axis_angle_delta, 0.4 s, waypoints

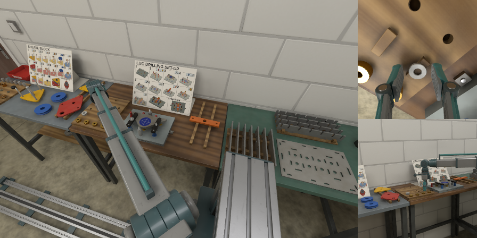R 617 -480 45, 0 0 -100, -70 -71 0, 40. Base. Camera -21 93 786, 20 -67 -72, -96 -29 0

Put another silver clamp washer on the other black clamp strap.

position: 0.0 0.0 0.0; gripper: 1.6
